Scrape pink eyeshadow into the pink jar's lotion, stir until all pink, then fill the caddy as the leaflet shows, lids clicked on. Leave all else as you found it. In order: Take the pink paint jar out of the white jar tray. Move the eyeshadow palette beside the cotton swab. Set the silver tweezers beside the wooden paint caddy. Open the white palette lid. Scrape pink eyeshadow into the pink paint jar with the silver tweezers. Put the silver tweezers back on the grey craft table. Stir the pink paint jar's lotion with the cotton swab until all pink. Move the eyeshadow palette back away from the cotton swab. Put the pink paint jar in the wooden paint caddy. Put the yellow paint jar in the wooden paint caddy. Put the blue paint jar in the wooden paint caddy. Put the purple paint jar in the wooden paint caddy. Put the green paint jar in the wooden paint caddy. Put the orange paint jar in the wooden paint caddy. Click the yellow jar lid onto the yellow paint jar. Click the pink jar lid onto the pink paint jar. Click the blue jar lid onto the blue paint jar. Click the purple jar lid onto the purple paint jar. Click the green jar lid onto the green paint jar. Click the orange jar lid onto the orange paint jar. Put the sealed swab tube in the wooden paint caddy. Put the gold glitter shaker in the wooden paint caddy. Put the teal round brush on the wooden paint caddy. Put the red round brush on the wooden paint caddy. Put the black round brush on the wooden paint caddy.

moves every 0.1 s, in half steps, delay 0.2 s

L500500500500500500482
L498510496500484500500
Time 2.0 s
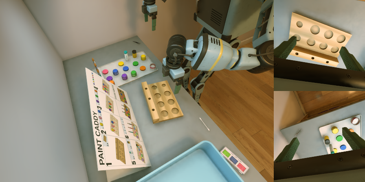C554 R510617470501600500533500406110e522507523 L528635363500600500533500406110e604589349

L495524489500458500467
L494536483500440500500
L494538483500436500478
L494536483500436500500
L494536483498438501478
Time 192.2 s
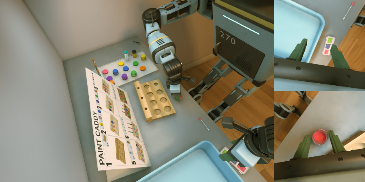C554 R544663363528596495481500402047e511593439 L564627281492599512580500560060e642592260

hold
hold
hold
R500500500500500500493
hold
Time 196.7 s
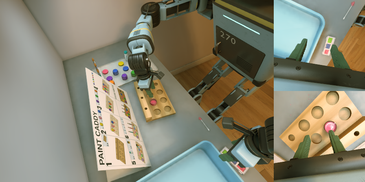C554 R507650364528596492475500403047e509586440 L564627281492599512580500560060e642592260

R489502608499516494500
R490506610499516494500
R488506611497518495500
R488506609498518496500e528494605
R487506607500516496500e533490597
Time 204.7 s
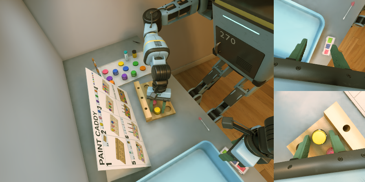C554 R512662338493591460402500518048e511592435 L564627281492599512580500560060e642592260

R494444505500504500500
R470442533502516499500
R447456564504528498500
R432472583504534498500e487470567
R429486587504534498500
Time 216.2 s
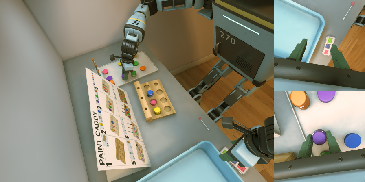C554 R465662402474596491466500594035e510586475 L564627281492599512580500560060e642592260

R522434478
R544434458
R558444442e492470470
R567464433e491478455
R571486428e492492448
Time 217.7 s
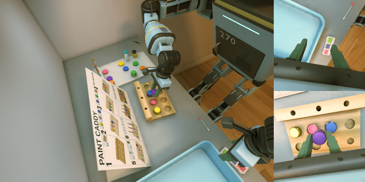C554 R512649357474596491466500594035e509582439 L564627281492599511580500560060e642592260

R563538439
R539524462498500501500
hold
hold
hold
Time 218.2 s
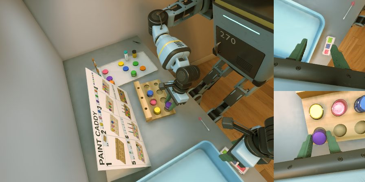C554 R526656343474596491466500594035e516587419 L564627281492599512580500560060e642592260

R497510499
R495518498
R496520500
R498516501
R500516500
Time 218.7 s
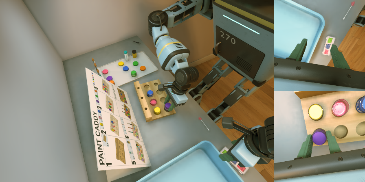C554 R526658343474596491466500594035e516588420 L564627281492599512580500560060e642592260

R500516500
R500510500
hold
hold
R500504500500500500512
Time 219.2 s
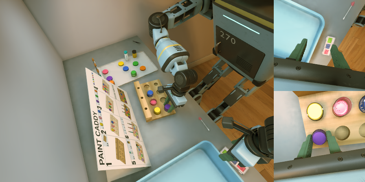C554 R526661343474596491466500594035e517590419 L564627281492599511580500560060e642592260

hold
hold
hold
hold
hold
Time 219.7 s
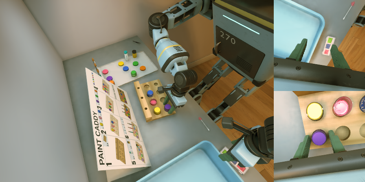C554 R526662343474596491466500594047e517591419 L564627281492599512580500560060e642592260

R500470500
R496442504
R477440534
R456456564
R445472581
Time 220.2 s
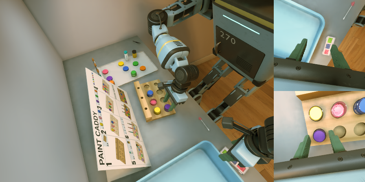C554 R525654344474596490466500594047e516587420 L564627281492599512580500560060e642592260

R440488586e472482592
R440500586e479486591
R440504586502502499500e486492592
R441506588e492496591
R441506588e497498593
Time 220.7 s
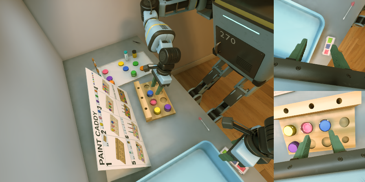C554 R509649366474596491466500594047e508582443 L564627281492599512580499560060e642592260

R441508588e503500590
R440508586e507496586
R440506586e512494581
R441506588e516494581
R441506588
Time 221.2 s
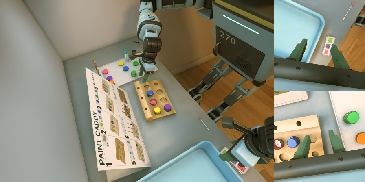C554 R493651390474596491467500594047e508581468 L564627281492599512580500560060e642592260

R445506581
R467504550
R488500517
hold
hold
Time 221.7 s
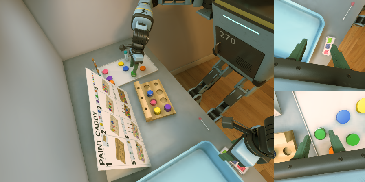C554 R480652409474596491467500594047e512580486 L564627282492599511580500560060e642592260

R499528498
R500552500
R502552499
R500532500
R500516500
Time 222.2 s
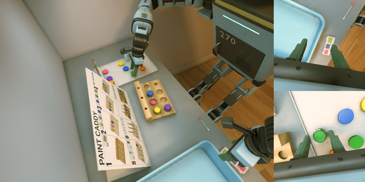C554 R480659409474596491467500594047e512583485 L564627281492599512580500560060e642592260

R500506500
hold
R500500500501500502483
hold
hold
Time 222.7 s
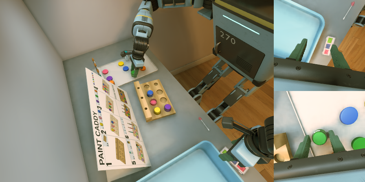C554 R480663408474596491467500594047e512585484 L564627281492599512580500560060e642592260

hold
hold
R500498500500500500493
R500498500500500500504
hold
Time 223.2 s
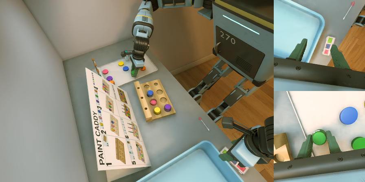C554 R480663408474596492467499594035e512585484 L564627281492599512580500560060e642592260

hold
hold
hold
R500476500e500482504
R504450494
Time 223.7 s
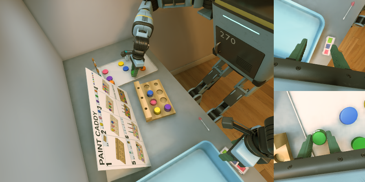C554 R480662408474596492467499594035e512585484 L564627281492599512580500560060e642592260

R524444468
R548454440499500498500
R560468423
R564484419e482494428
R566496418e484498419
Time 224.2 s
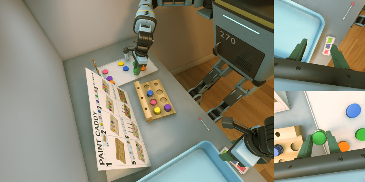C554 R487651400474596491467500594035e511581481 L564627281492599512580500560060e642592260

R565500416e487502417
R565502416e493510414
R563500417e498508411
R564504419e503508409
R564510419e510512408
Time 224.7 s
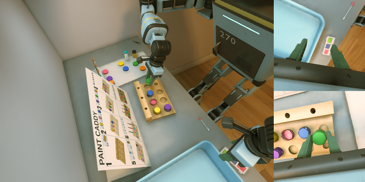C554 R505650377474596491467500594035e507581459 L564627281492599511580500560060e642592260

R562524422e516522411
R554536430e520528420
R533528459
hold
R501502502
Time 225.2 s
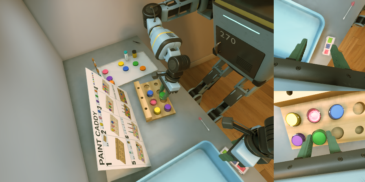C554 R521656357474596492467499594035e510586434 L564627281492599511580500560060e642592260

hold
hold
hold
R500506500
R501514502
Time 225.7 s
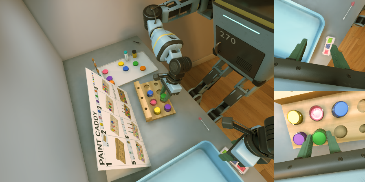C554 R522656356474596491467500594035e511587433 L564627281492599512580500560060e642592260

R501518502
R500516500
R500514500
R500514500
R500510500
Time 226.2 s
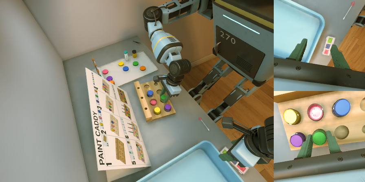C554 R522660356474596491467500594035e511589432 L564627281492599512580500560060e642592260

hold
hold
R500500500500500500513
hold
hold
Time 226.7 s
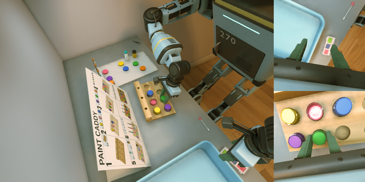C554 R522661356474596491467500594035e512590432 L564627281492599512580500560060e642592260

hold
hold
hold
R500470500
R493444504
